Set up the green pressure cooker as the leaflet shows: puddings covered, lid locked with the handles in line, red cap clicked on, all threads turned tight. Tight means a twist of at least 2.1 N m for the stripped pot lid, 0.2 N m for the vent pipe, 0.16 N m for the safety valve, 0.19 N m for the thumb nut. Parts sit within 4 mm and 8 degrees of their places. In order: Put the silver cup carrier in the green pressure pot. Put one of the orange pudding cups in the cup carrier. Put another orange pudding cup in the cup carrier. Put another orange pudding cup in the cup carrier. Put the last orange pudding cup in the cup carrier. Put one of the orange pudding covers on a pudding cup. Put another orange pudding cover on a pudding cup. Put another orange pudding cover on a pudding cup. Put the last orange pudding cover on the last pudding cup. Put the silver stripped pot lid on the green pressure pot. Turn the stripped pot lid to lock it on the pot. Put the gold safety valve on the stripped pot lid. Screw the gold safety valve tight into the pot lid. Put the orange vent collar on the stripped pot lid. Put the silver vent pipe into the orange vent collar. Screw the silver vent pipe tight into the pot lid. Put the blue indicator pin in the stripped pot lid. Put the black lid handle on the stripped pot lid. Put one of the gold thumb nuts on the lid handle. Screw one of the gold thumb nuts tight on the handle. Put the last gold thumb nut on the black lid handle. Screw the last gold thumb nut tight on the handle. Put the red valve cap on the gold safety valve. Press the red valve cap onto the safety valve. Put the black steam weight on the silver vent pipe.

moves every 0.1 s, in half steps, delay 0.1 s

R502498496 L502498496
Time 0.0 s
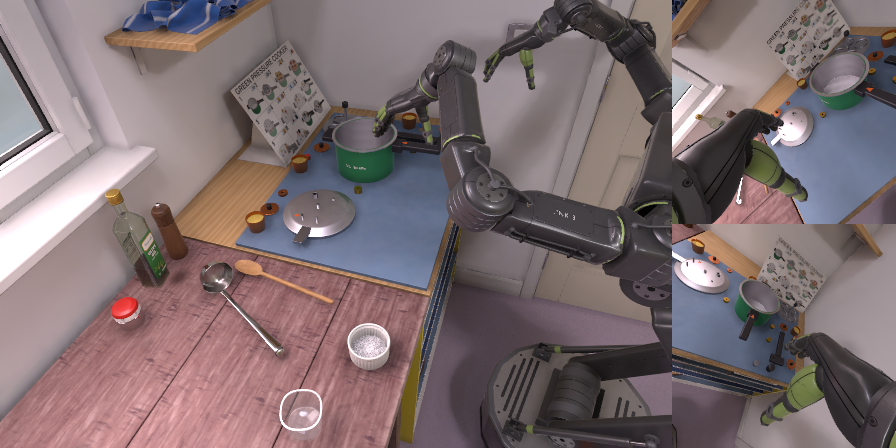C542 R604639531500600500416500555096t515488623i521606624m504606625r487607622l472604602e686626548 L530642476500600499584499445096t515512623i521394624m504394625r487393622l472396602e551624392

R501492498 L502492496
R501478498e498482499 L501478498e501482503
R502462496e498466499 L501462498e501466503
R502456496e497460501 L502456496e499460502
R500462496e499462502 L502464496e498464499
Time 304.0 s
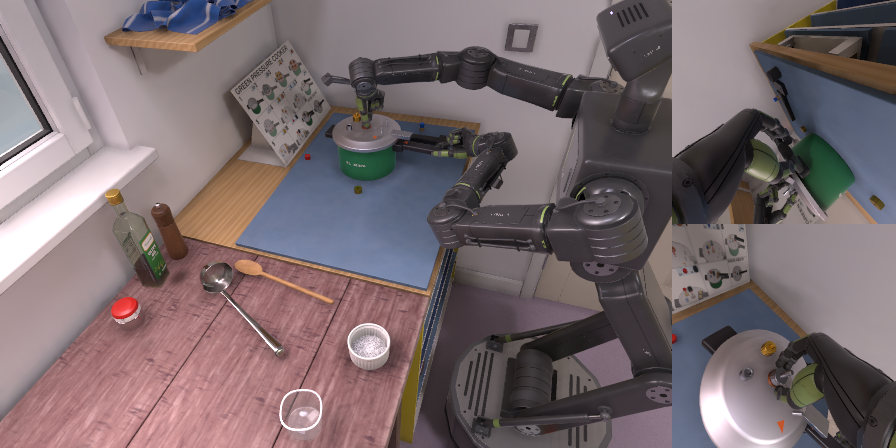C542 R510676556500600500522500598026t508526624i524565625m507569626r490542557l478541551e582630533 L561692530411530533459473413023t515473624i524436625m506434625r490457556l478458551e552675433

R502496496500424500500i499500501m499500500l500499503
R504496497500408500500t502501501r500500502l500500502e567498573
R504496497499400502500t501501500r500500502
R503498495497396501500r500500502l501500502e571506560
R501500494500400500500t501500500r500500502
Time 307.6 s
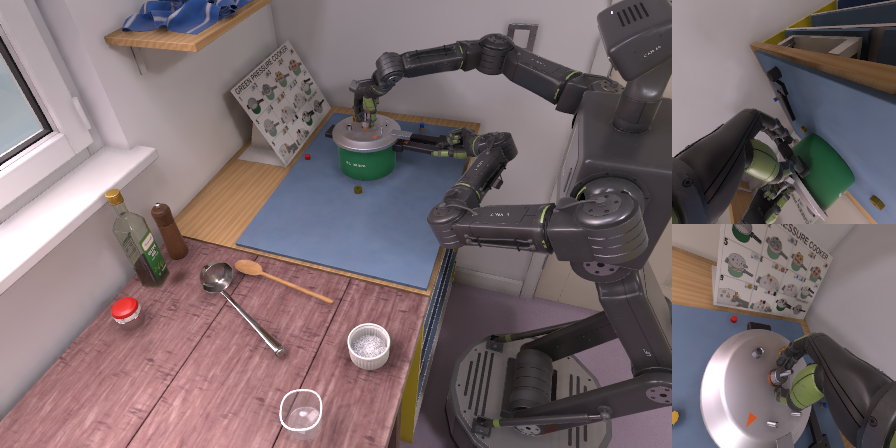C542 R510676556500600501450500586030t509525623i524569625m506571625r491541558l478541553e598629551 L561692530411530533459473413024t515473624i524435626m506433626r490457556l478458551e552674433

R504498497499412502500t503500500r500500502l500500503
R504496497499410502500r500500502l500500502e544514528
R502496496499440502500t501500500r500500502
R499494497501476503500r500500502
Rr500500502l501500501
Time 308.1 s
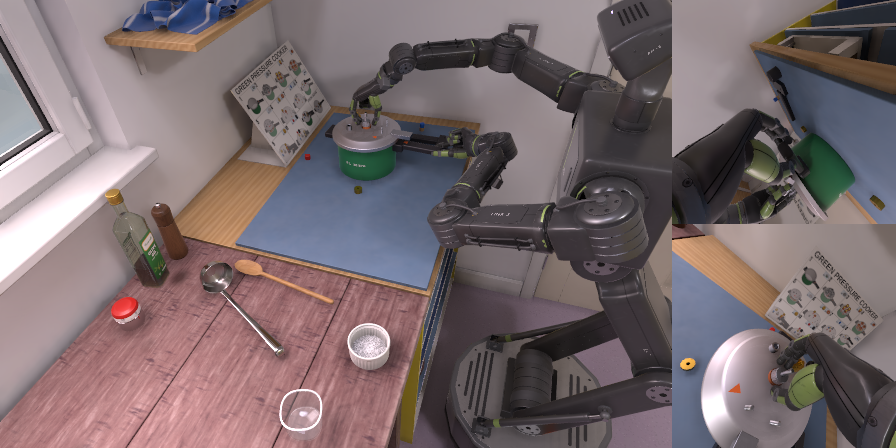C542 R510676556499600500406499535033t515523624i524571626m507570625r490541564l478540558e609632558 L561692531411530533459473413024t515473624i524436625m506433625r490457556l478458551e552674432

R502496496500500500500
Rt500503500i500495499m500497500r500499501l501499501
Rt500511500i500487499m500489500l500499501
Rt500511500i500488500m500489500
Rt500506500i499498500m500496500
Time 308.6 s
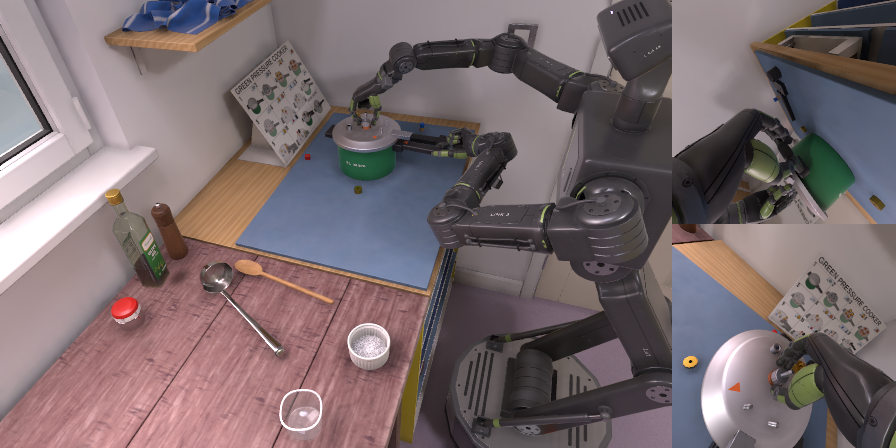C542 R509676556499600501405499532025t515526624i524566625m507567625r490540566l479539559e609632558 L561692530411530533458473413024t515473624i524436625m506433625r490457556l478458551e552674432

Rt501510496i498499498m499496497r500500499l500500499
Rt503523491i498493496m499491494r500500497l501500497
R502498496500502500500t504531486i498487494m499486492
R499496497500516500500t503528489i498488496m499487494r500500497l501501497
R499496497500534500500t503528489i498487496m499485494r500500497l501500497
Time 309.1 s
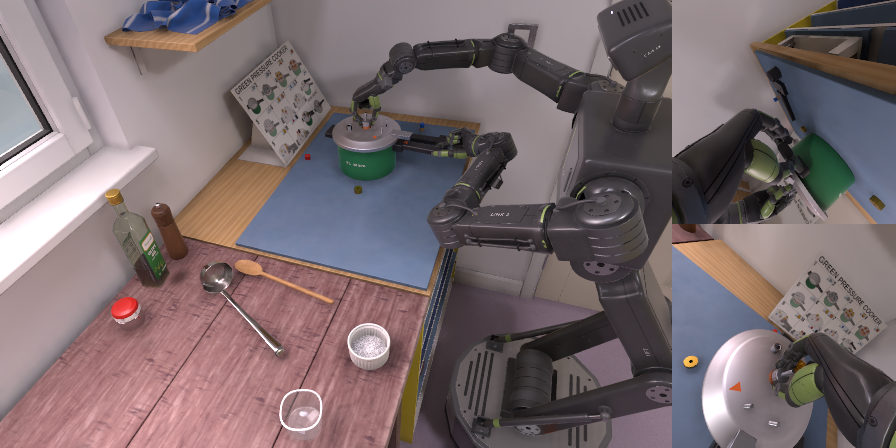C542 R510676555499600500406499533017t515531623i524562624m506564624r490540564l479539557e609632558 L561692530411530533458473413024t515473624i524436625m506433625r490457556l478458551e552674432

R499494497500544500500t504530488i498487496m499484494r500500497
R500496500500546500500t506530487r500500497l500500498
R500496500502546501500t508531487i498489496m500483493r500500497l500500498
R502496501503546499500e470488479
R502496501501532498500t511530487r500501498l500501498
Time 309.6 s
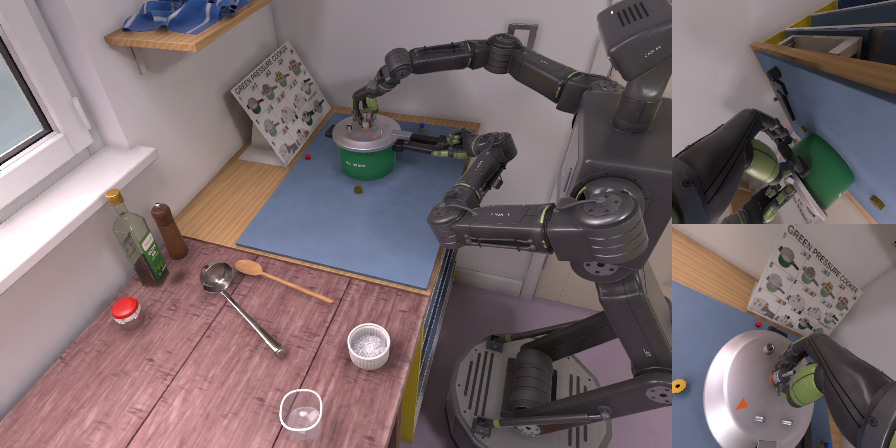C542 R509676555499600500424499565015t509531623i524559624m505564625r490540559l479539554e604631555 L561692530411530533458473413024t515473624i524436625m506433625r490457556l478458551e552674432

R502496501500514500500
Rt514531487i498491497m499483492 Lt500491498m500508497
Rt515531487r499501499l500501499
Rt514527490i498493497m500485493
R502496501501500498500t506511497i499497499m501494498r500500499
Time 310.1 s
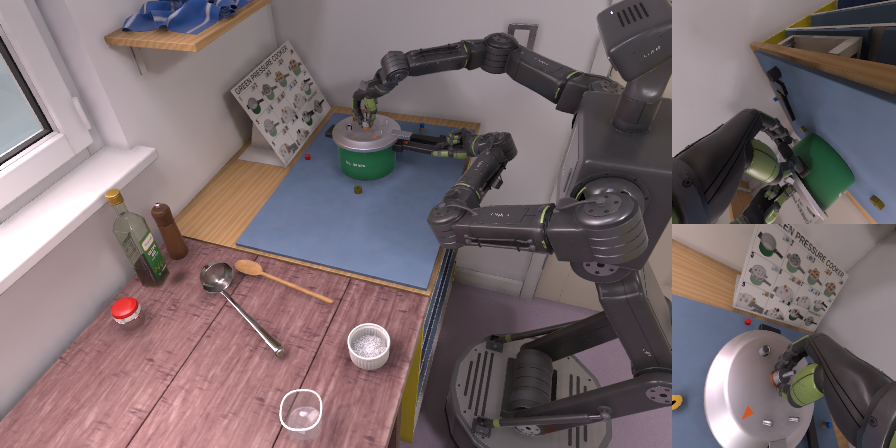C542 R509676555499600500434499575015t508531623i524558624m505564625r490541557l479541551e602630553 L561692530411530533458473413024t515473624i524436625m507434625r490457556l478458551e552674433

R502496501501498498500t500499500i500501500m501501500r501499501l500499501
R503496499500496500500t500497500i500503500m500503500
R504496500500496500500t500496500i500505500m499505500
R503496499500494500500t504493500i500509500m500507500r500500503l500500502
R502496496500488500500t506494501i500510501m500503500r499500504
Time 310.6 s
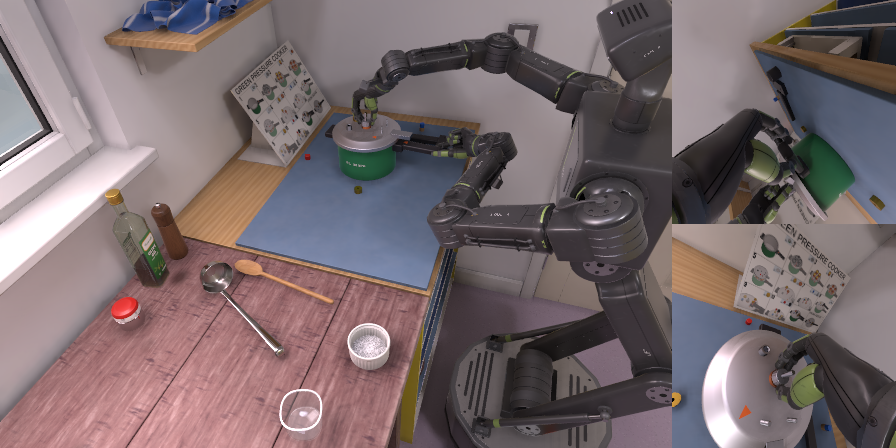C542 R509676556500600500432499573024t507527623i525563624m506569625r491540558l478540552e602630553 L561692530411530533458473413024t515473624i524436625m507434625r490457556l478458551e552674433

R503498495500462500500t506497501i499507501r499499503l501499505
R503498495500430500500t504500501i499503501r499501504l500499503
R504498497500414500500r500501504l500500502
R504496497500414500500l500500502
R502496496501440503500t501500500r500500502e506508505
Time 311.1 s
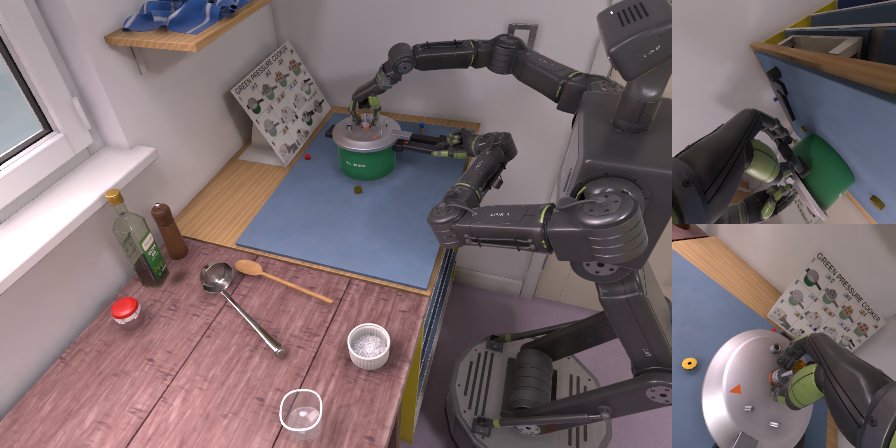C542 R509676555500600500406500535033t514523624i524571625m506571625r490540564l478539557e608633558 L561692531411530533458473413024t515473624i524436625m507434625r490457556l478458551e552674433

R500496496501474503500
Rl501500502
Rr500500501
R503498499t500503500i500498500m500498500
Rt500512500i500488500m500488500
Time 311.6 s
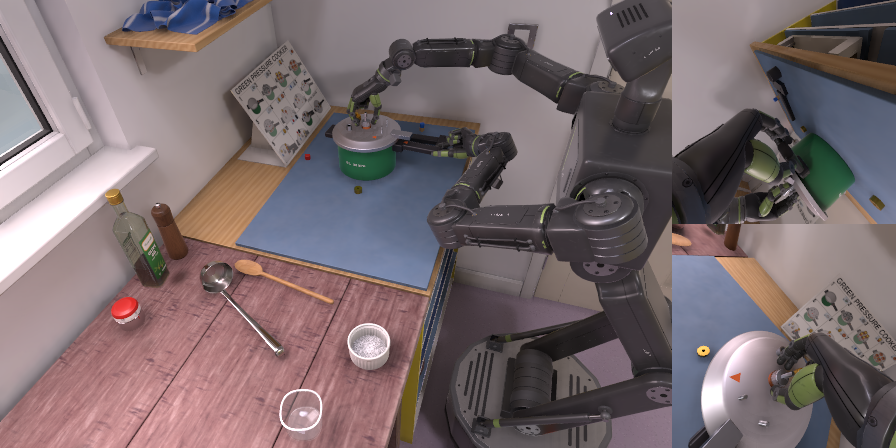C542 R509676555499600500400499509033t515523624i524571625m506571625r490540566l479539560e610634558 L561692530411530533458473413024t515473624i524436625m507434625r490457556l478458551e552675432

Rt500512500
Rt500502500i500499500m500501500
Rt501511496i499501498m500500497r500500498l500500499 Lt500490498
Rt503523491i498495497m500493495r500500497l500500497 Lt500488497i499502499m499509497
Rt504532486i498488495m499488494r500500497
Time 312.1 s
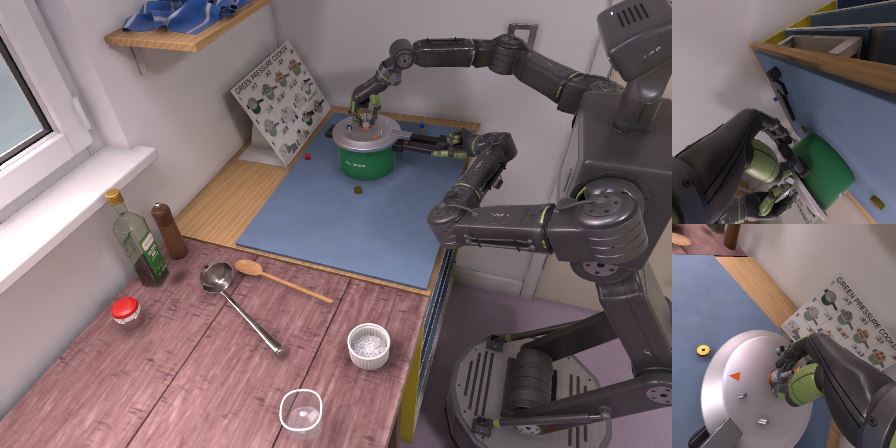C542 R509676556499600500400499509021t515528625i524564625m506564624r490540565l479539559e610634558 L561692530411530533458473413024t515473624i524436625m507434625r490457556l478458551e552675432

R500496496500514500500r500500497l501500497 Lt500487497i499503500
R499494497500532500500t502531487i498486496m499486495r500500497l501501498
R499494497502542501500r500500497l501501498
R498494499502546501500m500485494r500500497l500500498 Li499504499m500510497
R500496500500548500500i498489496l500500498
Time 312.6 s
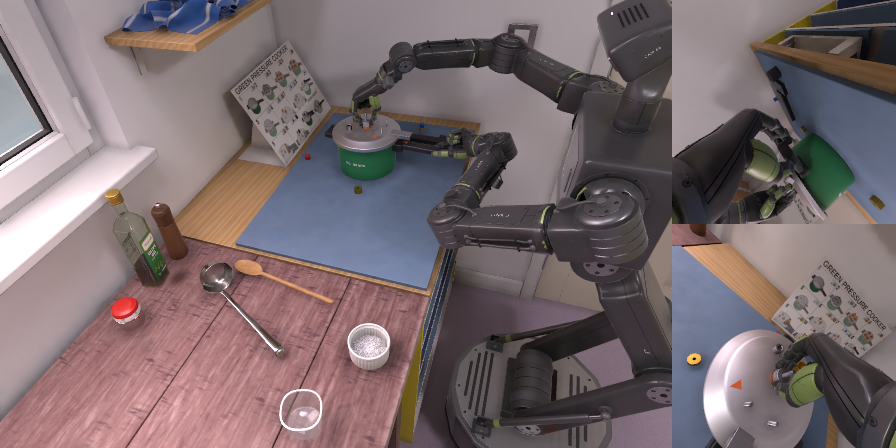C542 R509676555500600501405499532016t513531624i523561624m506564624r490540561l479540555e609633558 L561692530411530533458473413023t515473624i524436626m506433625r490457556l478458551e552675432

R502496501500548500500t507530487r500501497l500500498
R503494504502534501500
R503494504502516501500t512530488m499483493r500501498l500501498
hold
Rt514530488r499501498
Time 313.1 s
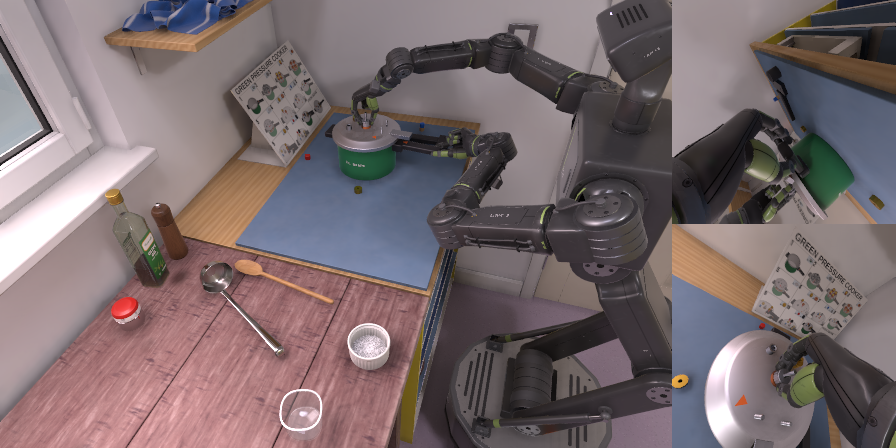C542 R509676555499600500417499556016t508531623i523559624m507565624r490541558l479541552e606631556 L561692530411530533458473413023t515473624i524436626m506433626r490457556l478458551e552675433

Rt513527490i499492497m498484493l500501499
Rt506513497i500497499m499493498r500501500
Rt499500500i500501500m500501500r501499501l500500501
Rt499498500i499503500m501503500l500499501
Rt500496499i500505500m500504500
Rt503493500i500508501m500506500r500499502l501499502
Rt505493500i500509501m499503500r500498503l501499504
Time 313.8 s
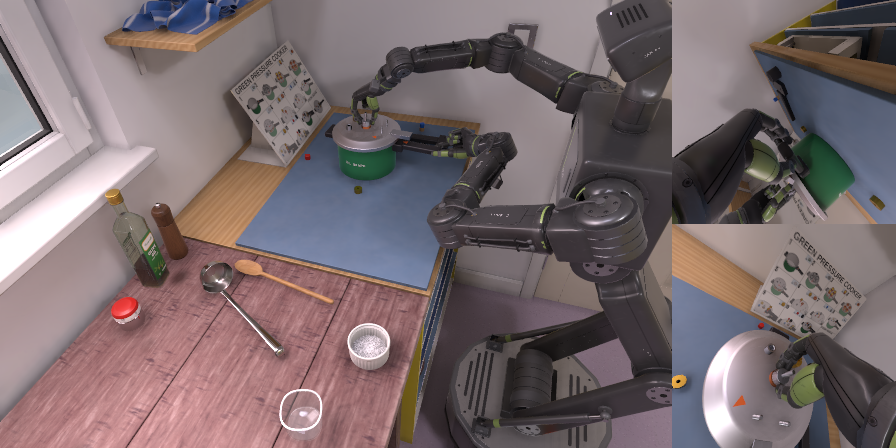C542 R509676556499600501418499557023t508528623i523563624m507568625r491541557l478541552e606631556 L561692530411530533458473413023t515473624i524436626m506434626r490457556l478458551e552675433

Rt505496501i500507501r499499506l500499503
Rt504500501i500502501r499500504
Rr500500503l500500502
Ri500499500r500500502
Rr500500502
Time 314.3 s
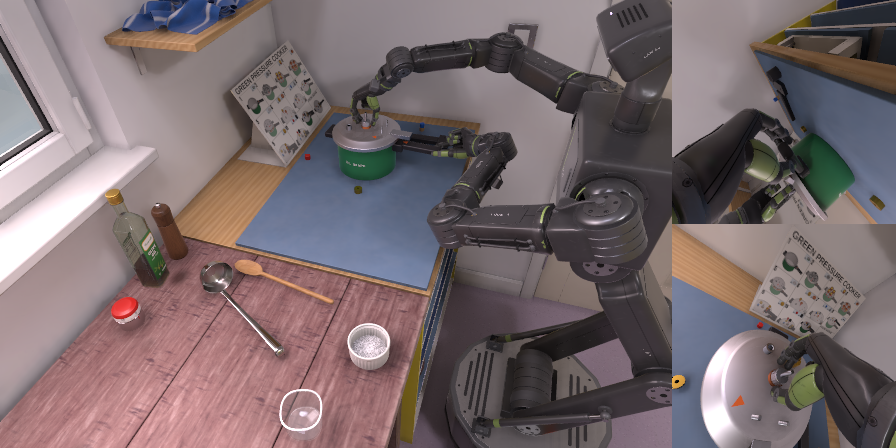C542 R509676556499600501418499557034t514522624i523571626m506571625r490540563l478540555e606631556 L561692530411530533458473413023t515473624i524436626m506434626r490457556l478458551e552675433

Rl500500502
Rr500501501
R502496496m500500501r500501501
R502494496l501500501
R502474496
R504448497
R513440506500510500500e502470496
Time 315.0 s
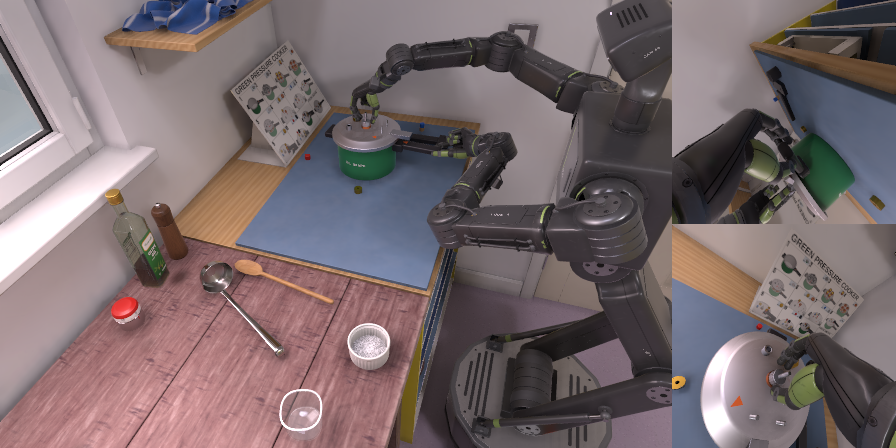C542 R509672556499600501418499557033t514523624i523571625m506571626r490540566l479540559e606630556 L561692530411530533458473413023t515473624i524436626m506434626r490457556l478458551e552675432

R526452520500522500500 Lt499488497
R546482538500538500500
R564520556499552497500
R576542568498562499500
R581550571500568500500
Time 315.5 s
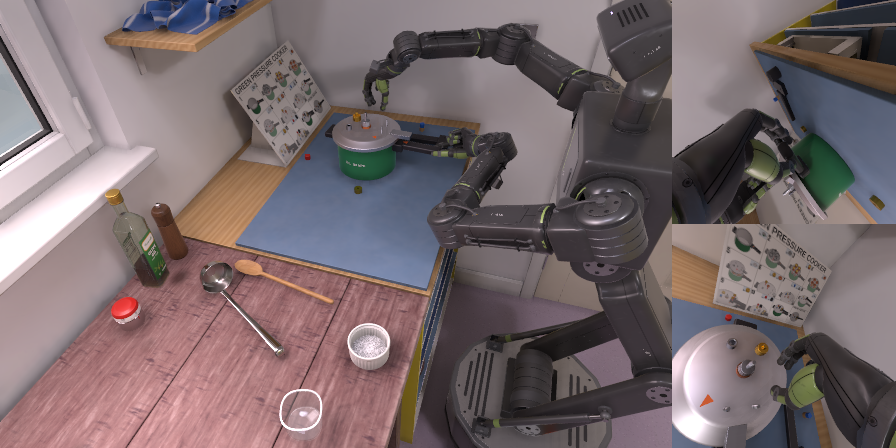C542 R519667564500600500437500577033t514523624i523571625m506571626r490540566l479540559e611626558 L561692530411530533458473413023t515473624i524436626m506434626r490457556l478458551e552675432

R583550572501570498500e526518515
R582548574501570498500e523514511
R580548573500570500500e520516510
R577548569500568500500
R573542565501562498500 Lt499489497i500502499m500509496
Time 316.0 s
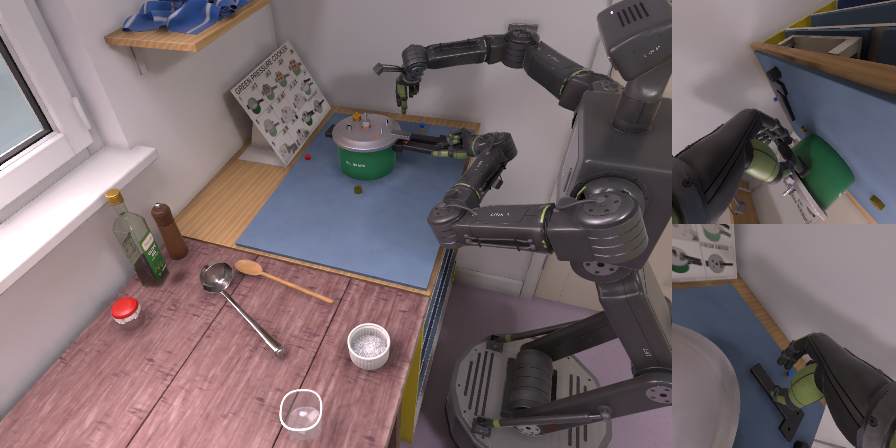C542 R543683587500600500504500600033t514523624i523571625m506571626r490540566l479540559e619631562 L561692530411530533458473413023t515473624i524436626m506434626r490457556l478458551e552675432

R566538557501556498500 Lt499488497i499503499
R558538549500548500500
R550538543500540500500 Lt498491498i499501500m500508498
R536536531501530498500
R524536519503520499500
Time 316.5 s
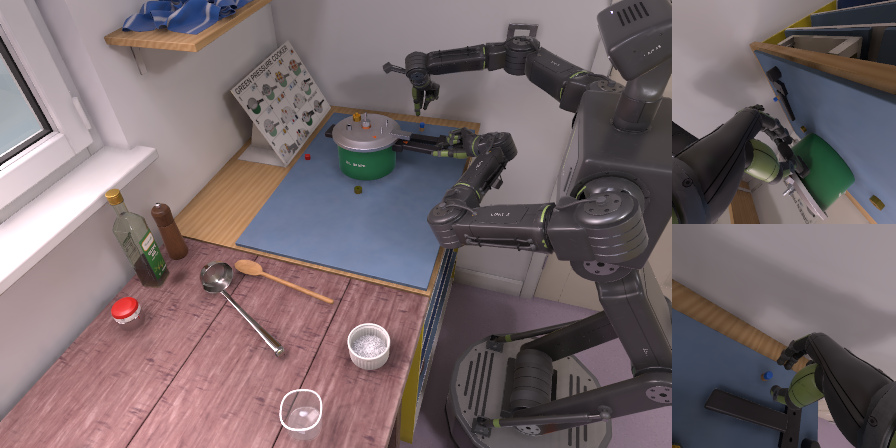C542 R559695602500600499549501587033t514523624i523571625m506571626r490540566l479540559e622637564 L561692530411530533458473413024t515473624i524436626m506433625r490457556l478458551e552674432

R513526506502510501500 Lt499491498m500508497
R506508501500504500500
R502498496
hold
hold
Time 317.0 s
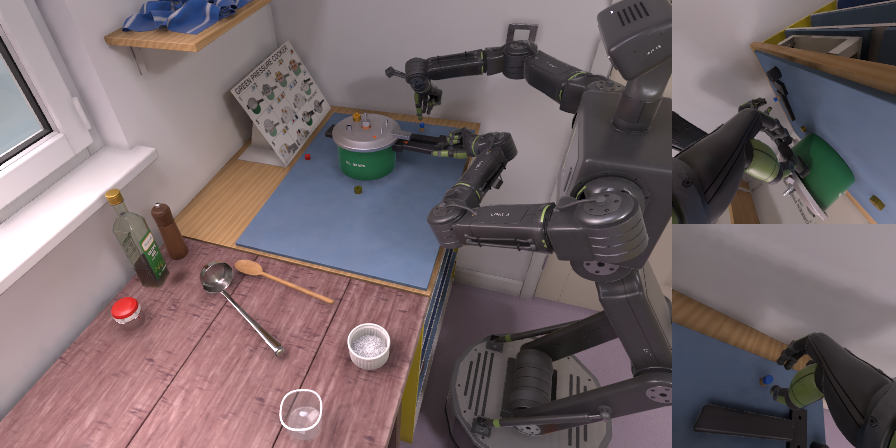C542 R561699604500600500555500583033t514523624i523571625m506571626r490540566l479540559e621640563 L561692530411530533458473413024t515473624i524436626m506434626r490457556l478458551e552674432

hold
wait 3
R499510497
R499526497
R501532498e493512496
R504530497e497508496
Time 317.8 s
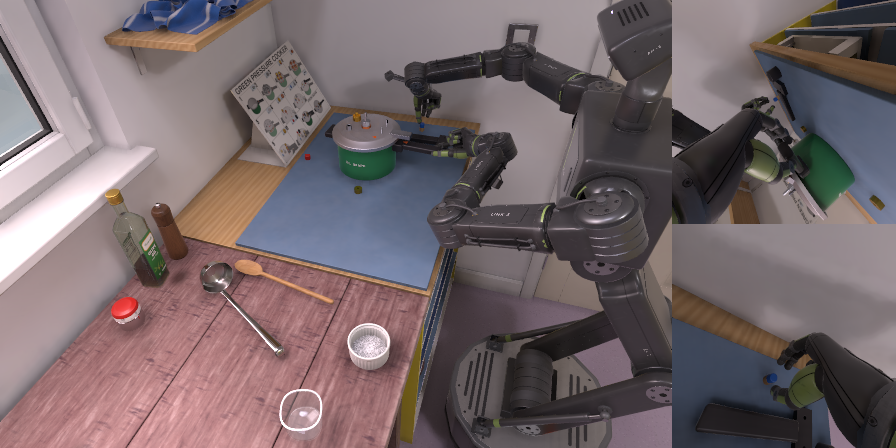C542 R561704604500600500555500584033t514523624i523571625m506571626r490540566l479540559e620641563 L561692530411530533458473413024t515473624i524436626m506434626r490457556l478458551e552674432

R502524496
R502518496
R502510496
R502500496
hold
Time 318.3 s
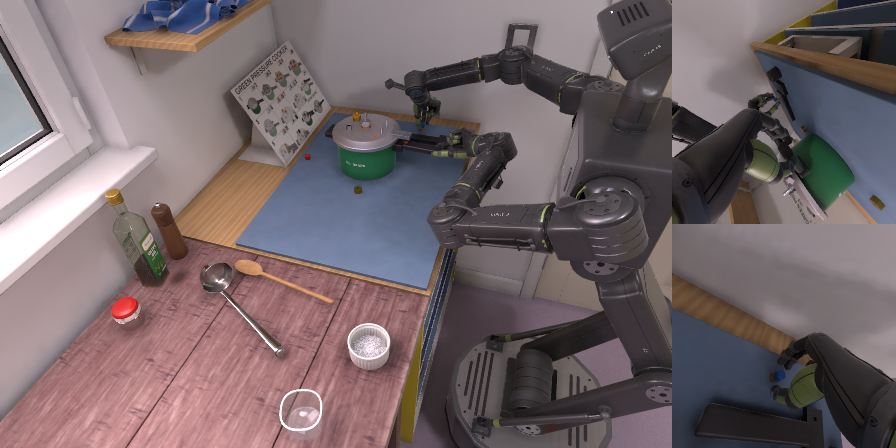C542 R561710604500600500555500584033t514523624i523571625m506571626r490540566l479540559e620643563 L561692530411530533458473413024t515473624i524436626m507434625r490457556l478458551e552674432

hold
Rt501505500i500495500m500494500
hold
Rt500505500i500495500m500494500
Rt500505500i500495500m500494500
Rt500504500i500495500m500494500
Rt500504500i500495500m500494500
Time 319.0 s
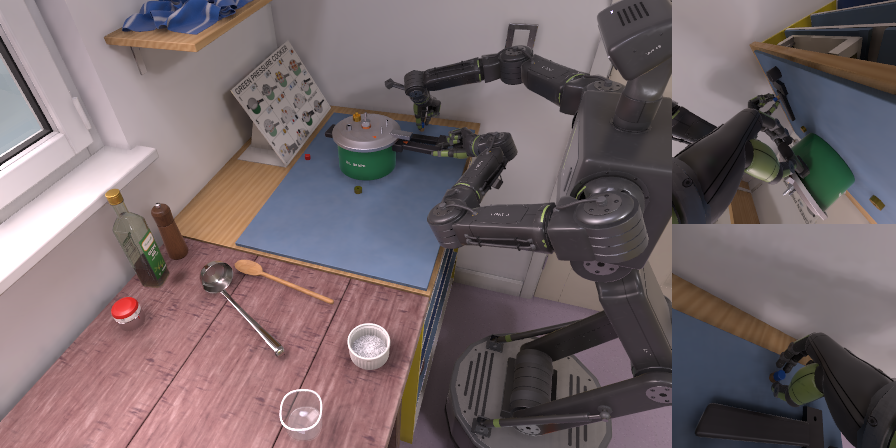C542 R561709604500600500555500584020t515529624i523565625m506564626r490540566l479540559e619643563 L561692530411530533458473413024t515473624i524436626m507434625r490457556l478458551e552674432

Rt500504500i500495500m500494500
Rt500505500i500495500m500494500
Rt500505500i500495500m500498499
Rt500503499i500498499m500497498
Rt501508497i499497498m500496497r500500498l500500499
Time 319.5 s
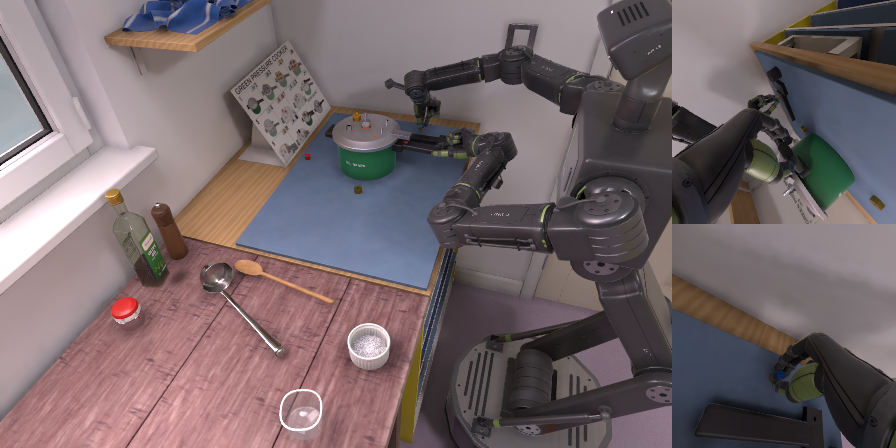C542 R561709604500600500555500584010t515533625i524559626m506557627r490540566l479540559e619643563 L561692530411530533458473413024t515473624i524436626m507434625r490457556l478458551e552674432

Rt501509497i499497498m500495498r500500497l500500497
R502492496t501507498m500496499
R502482496r500500497
R501472498r500500497l500501498
R501468498t500507498l500501498
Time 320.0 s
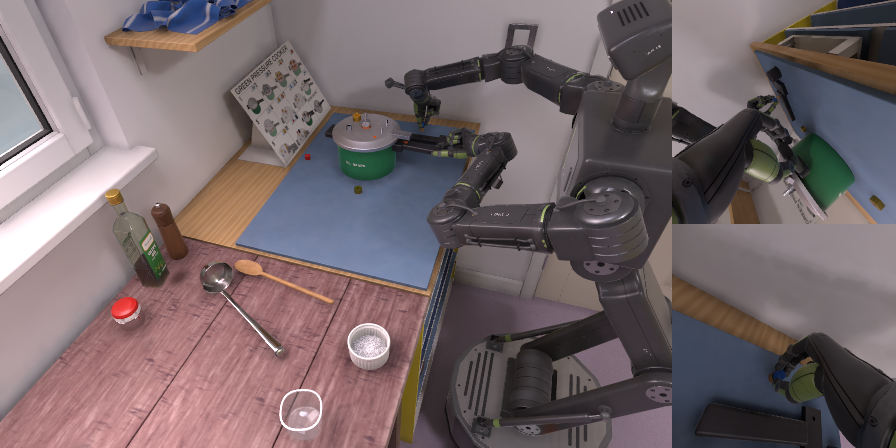C542 R561708604500600500555500584009t516534624i524559625m507557626r490540563l479540556e620643563 L561692530411530533458473413024t515473624i524436626m507434625r490457556l478458551e552674432

R495462491501496503500r500500497l500501498
R483454480502490501500
R469450472500484500500r500501498l500501498
R457448461500480500500
R447446454500476500500e470472488
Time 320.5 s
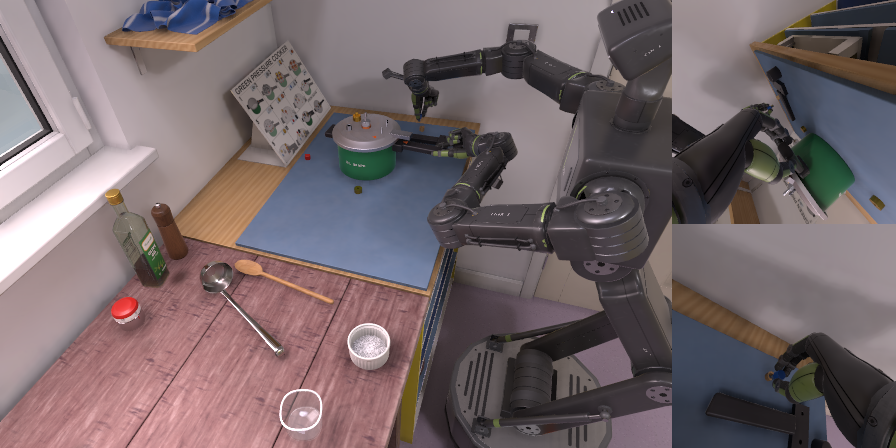C542 R557698601500600500549500587009t515534624i524559625m507557626r490541559l478541553e620639563 L561692530411530533459473413024t515473624i524436626m507434625r490457556l478458551e552674432

R439442448500470500500m499496498r499501499e465470485
R434438443500468500500
R430436439500466500500
R425432436500464500500
R425430436500464500500
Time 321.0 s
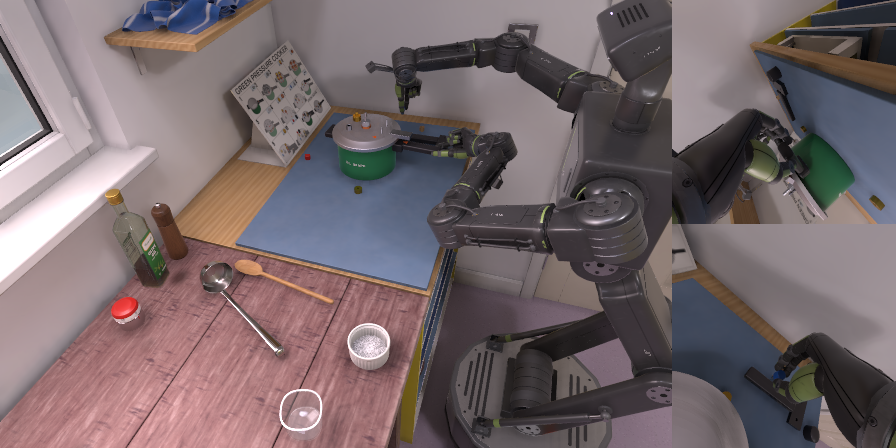C542 R541684589500600500526500597009t515534624i524559625m506557626r490542558l478542552e611632559 L561692530411530533458473413024t515473624i524436626m507434625r490457556l478458551e552675432

R424434433500464500500
R422438432500462500500e451470460
R422446432502462501500
R423450435501462503500
R426462437500464500500
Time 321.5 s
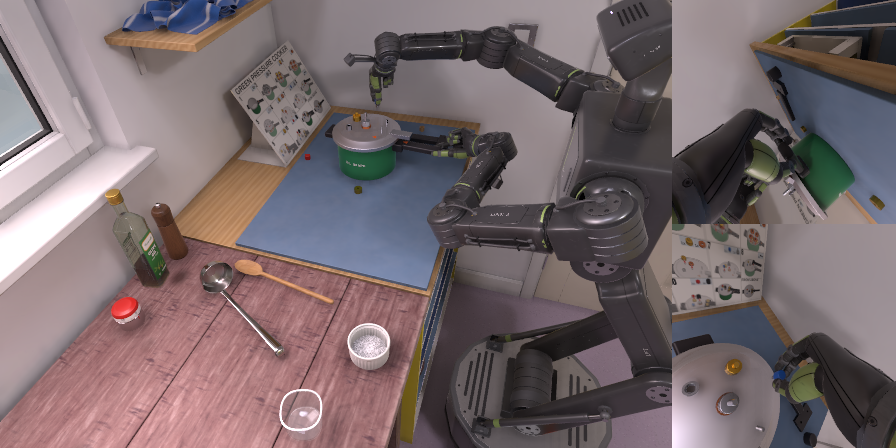C542 R517665570501600500487500599008t515534624i524559625m506556626r489542558l478542552e598624549 L561692530411530533458473413024t515473624i524436626m507434625r490457556l478458551e552674432

R432474440500466500500
R440496446501470503500
R452516456501476503500
R468530471500484500500
R484536483500492500500
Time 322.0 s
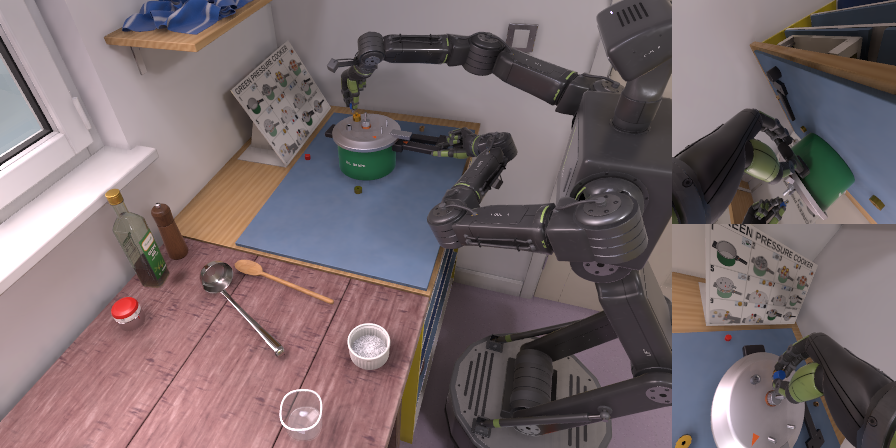C542 R499662555500600500458500591008t515534624i524559625m506556626r489542558l478542552e586624538 L561692530411530533458473413024t515473624i524436626m507433625r490457556l478458551e552674433

R497530492e496512498
R502514496
hold
hold
R504500497501500503500t499507498
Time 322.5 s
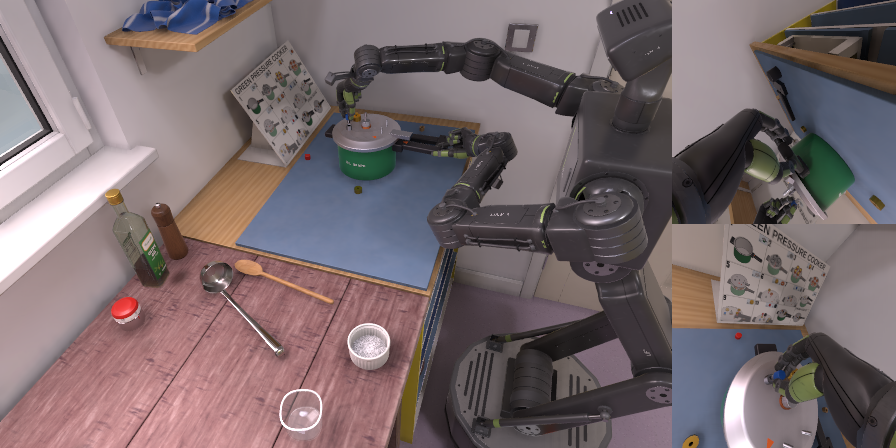C542 R496669554501600500455500589008t515534624i524559625m506556626r489542558l478542552e585626537 L561692530411530533459473413024t515473624i524436626m507434625r490457556l478458551e552675433

R503502499500498504500
R503504499
R502504496
R503504495
R504504496
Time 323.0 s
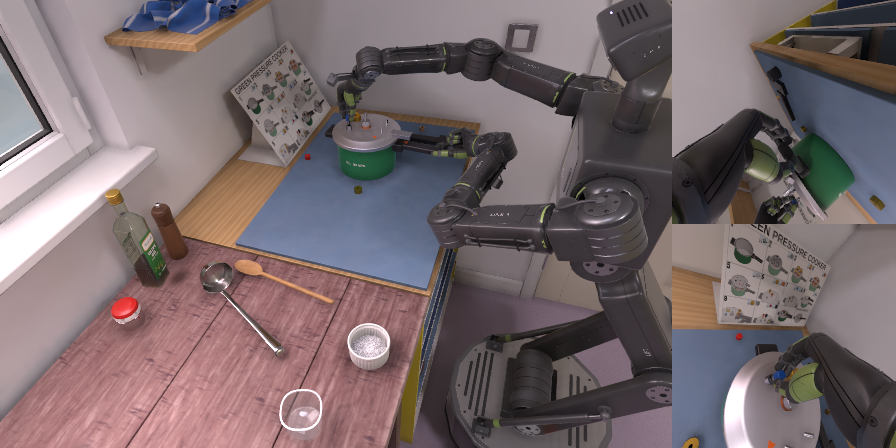C542 R496670554499600500454499589008t515534624i524558625m506557626r489542558l478542552e586627538 L561692530411530533458473413024t515473624i524436626m507434625r490457556l478458551e552675433

R504504500
R502504501
R501504498
R500506496
R500510496t500508497
